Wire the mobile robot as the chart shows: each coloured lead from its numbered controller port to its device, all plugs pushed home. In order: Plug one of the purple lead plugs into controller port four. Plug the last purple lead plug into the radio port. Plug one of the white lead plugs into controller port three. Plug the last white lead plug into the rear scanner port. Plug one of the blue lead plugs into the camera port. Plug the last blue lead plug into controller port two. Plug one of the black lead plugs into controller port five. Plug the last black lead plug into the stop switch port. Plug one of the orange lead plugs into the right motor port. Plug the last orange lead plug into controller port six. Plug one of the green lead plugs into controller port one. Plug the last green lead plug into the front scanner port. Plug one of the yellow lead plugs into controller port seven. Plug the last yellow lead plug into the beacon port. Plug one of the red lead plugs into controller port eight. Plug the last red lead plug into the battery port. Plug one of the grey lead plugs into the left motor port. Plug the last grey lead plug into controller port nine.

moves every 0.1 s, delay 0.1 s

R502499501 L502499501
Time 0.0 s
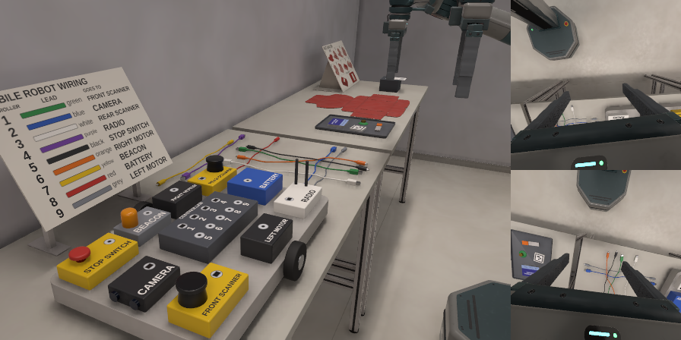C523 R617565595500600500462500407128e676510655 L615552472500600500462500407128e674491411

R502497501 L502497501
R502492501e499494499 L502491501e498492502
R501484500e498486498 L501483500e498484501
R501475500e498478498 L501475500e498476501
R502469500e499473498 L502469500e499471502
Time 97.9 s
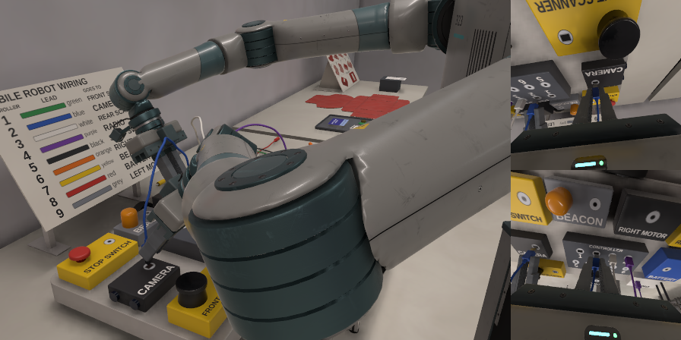C523 R470608446547585477544500590016e507532510 L457611404445579528455500411016e510540304

R501507500 L501506500
R502505500 L501504500
hold
hold
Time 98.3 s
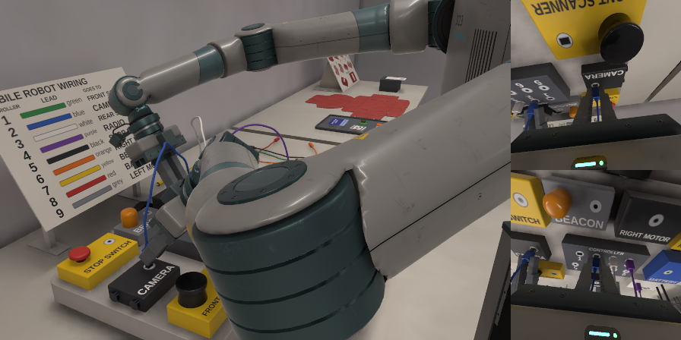C523 R470610446547585477544500590016e507533509 L457612404444578527456500410016e511541304

L501502500
R501501500
hold
hold
R502504500 L501504500
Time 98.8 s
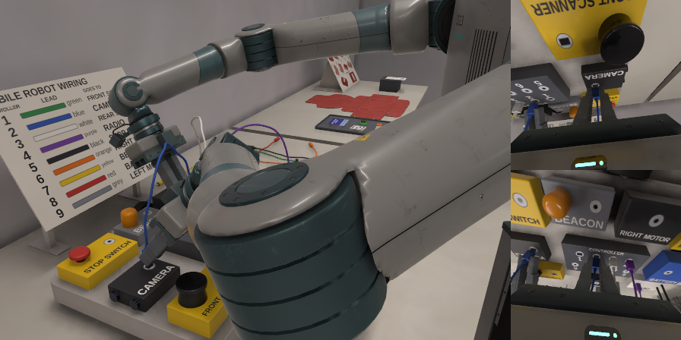C523 R470610446547585477544500590016e507533509 L457612404444578527456500410016e511542304

R502506500 L501507500
R502509500 L501510500
R501509500 L501510500
R501511500 L501512500
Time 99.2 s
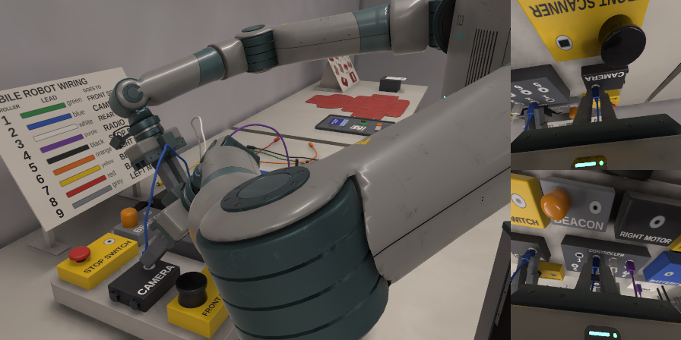C523 R470611446547585477544500590016e507534509 L457613404443577528456500410016e511543304

R502513500 L501514500
Le498502504
Re499502497
hold
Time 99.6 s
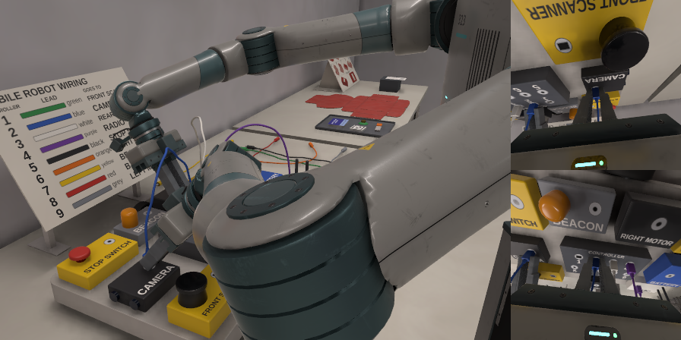C523 R470612446548585476544500590016e507535508 L457615404443577528456500410016e511543304

hold
hold
R502509500501501501500
hold
hold
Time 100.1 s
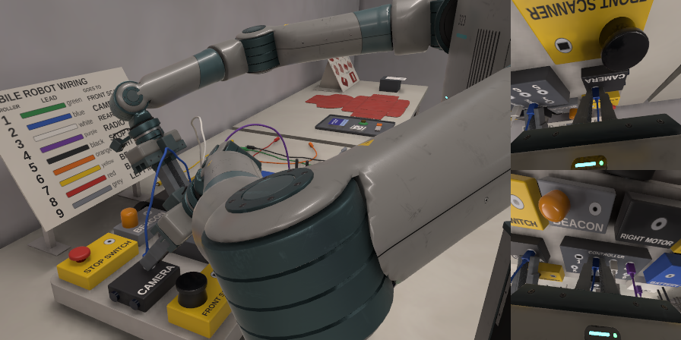C523 R470612446547585476544500590016e506534508 L457615404443577528456500410016e511543305

hold
R501503500500500500500 L501504500499500499500
R501499500500500500512 L501500500500500500512
R501498500 L501499500
hold
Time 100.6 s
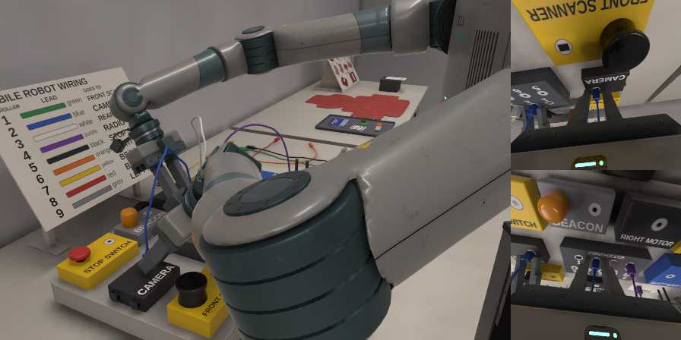C523 R470613446548585476544500590028e507535508 L456615404443577528456500410028e511544304

L503495500
R503496500 L504496500
R501495501 L504495499
R497492502 L505493498
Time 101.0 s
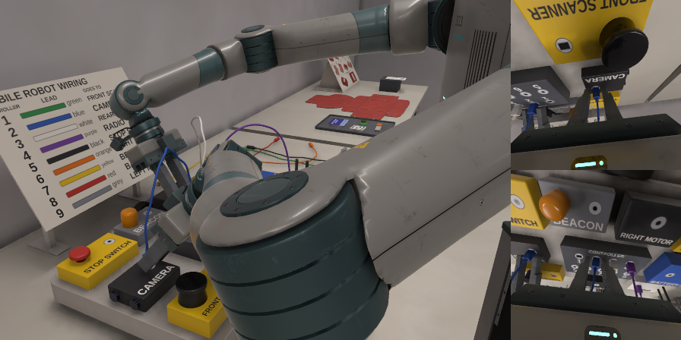C523 R470612446547585476544500590028e507534509 L457614404443577528456500410028e511543304

R493484504 L509486496
R490476505 L514477494
R489465507501500502500 L517466493499500498500
R489456507503500505500e497471501 L518456492497500495500e495466495
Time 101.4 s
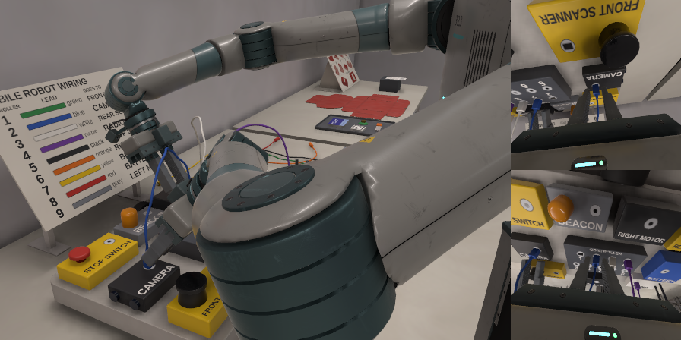C523 R467605447547585476545500590028e506530509 L460608402443577528456500410028e512540301

R490447507505500509500e499461507 L516446493495500491500e490452500
R491442506506500512500e500455511 L514439495494500488500e489443503
R493439506507500514500e503453512 L511434496493500486500e491460504
R494437505507500515500e505453511 L511432497492500485500e489440511
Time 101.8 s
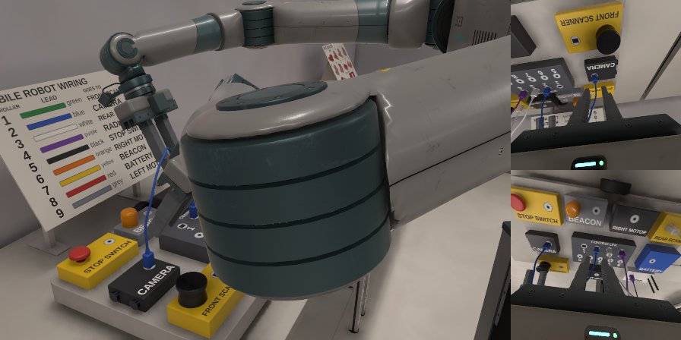C523 R463589449538591481545500590028e506520512 L464592400450583524456500410028e510528300

R495441503507500514500e505456507 L511436497492500485500
R495447503506500513500 L509440497493500486500
R497460502505500509500 L508455498495500489500
R498473502503500506500 L505469499496500492500
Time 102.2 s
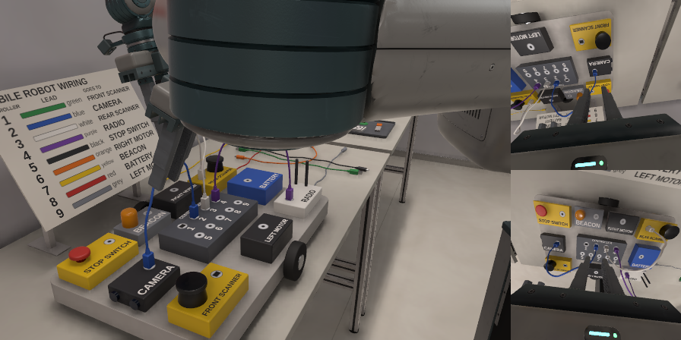C523 R461570450522597489545500589028e508504516 L467571399465592517456500410028e508509304

R499485501502500503500 L503484499
hold
hold
R502499500 L501499500
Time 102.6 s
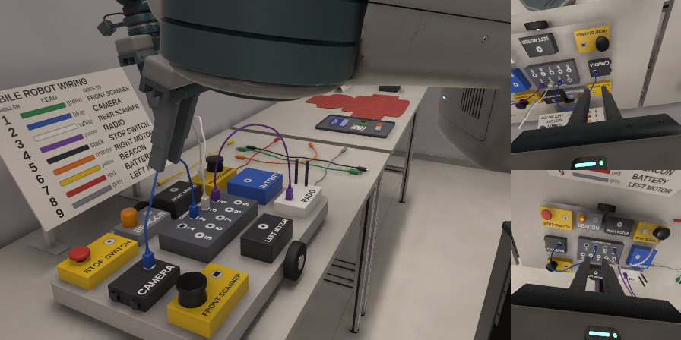C523 R460565451519598491545500589028e509499517 L468565399470594514456499410028e507503306

hold
hold
B500498499
B500492496
B499482491
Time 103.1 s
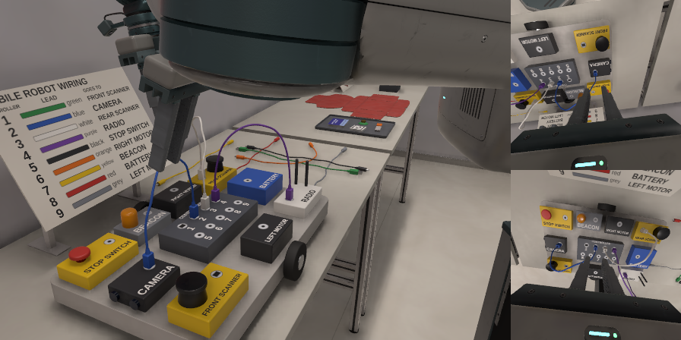C523 R461565451519598491545500589028e510499518 L468565399470594514456500410028e506503308

B498472486
B498463481
B497454476
B497447472
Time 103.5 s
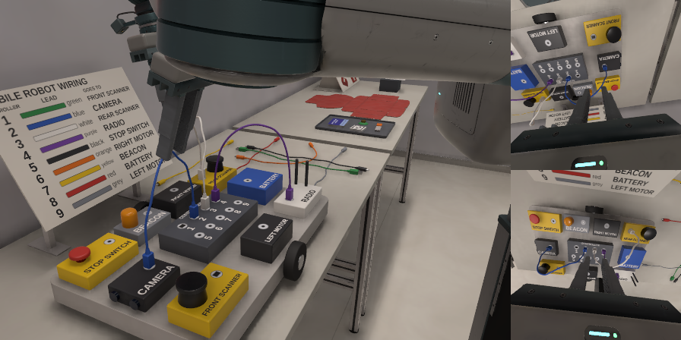C523 R463565467518598491548499588028e515499532 L469565415470594516453500412028e504503322

B496441469
B496437466
B495433464
B495430463
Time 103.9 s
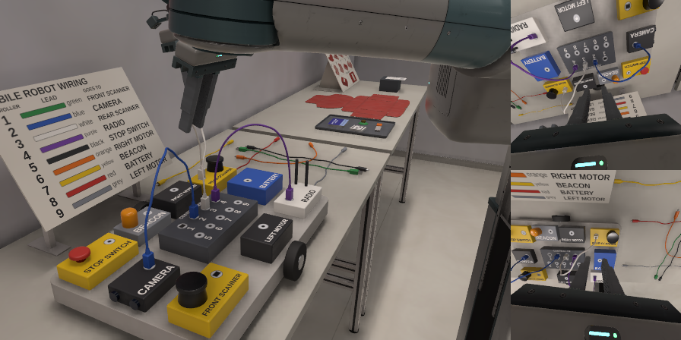C523 R471565505517598489556500583028e529499565 L472565453472594518445500417028e499503356

B494428463
B494429463
B495431463
B495434464
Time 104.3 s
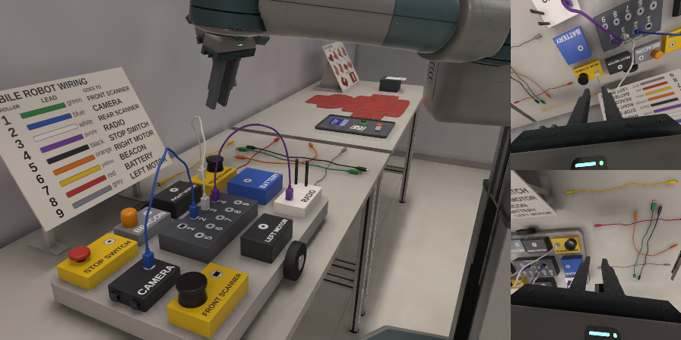C523 R487565551516598487564500577028e550499604 L482565499474594521436499423028e498503399

B496439467
B496445471
B497451474
B497459478
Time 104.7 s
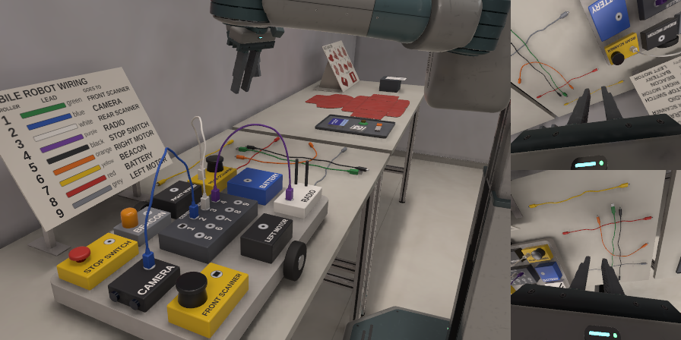C523 R504565590514598485572500570028e572499636 L494565538476594523429499430028e500503438

B498468483
L500499497 B499477488
B500486493
hold
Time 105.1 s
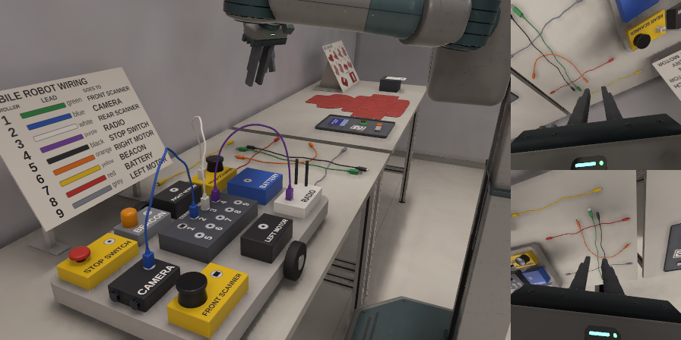C523 R516565610513598484575500566028e585499652 L503565559477594524425499433028e504503458

hold
hold
hold
hold
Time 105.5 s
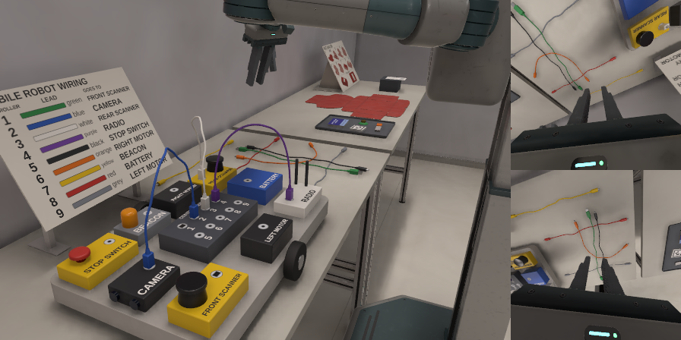C523 R516565611514598485575500566028e586499654 L503565560477594525425500434028e504503460

hold
hold
hold
hold
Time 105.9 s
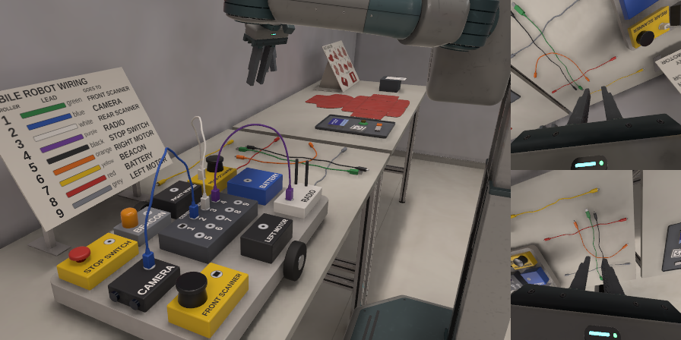C523 R516565612514598484575500566028e587499654 L503565561477594525425499434028e504503460

R501502499501499501500 L506502499500499500500
R501507500502498502500 L512505500499498499500
R501515501504496504500 L523512502498496498500
R500522502506494506500 L533518503497494497500
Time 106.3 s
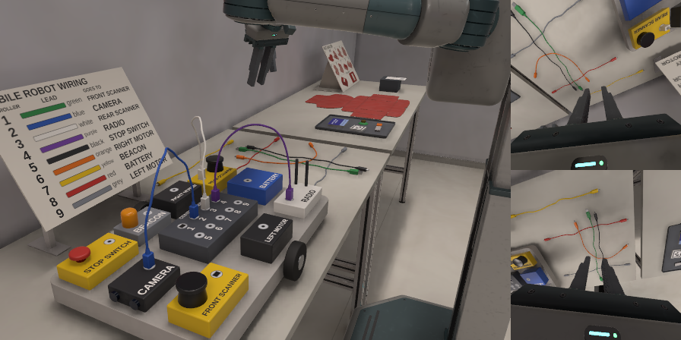C523 R516566611513598486575500566028e587499654 L505566560477594524426499433028e504503461

R499530503508492508500 L544525503496492497500
R498535503509490509497 L551528503496491496497
R498537503509489510500e501512503 L555531503496490495500
R498538503509489511500 L556532503496490495500
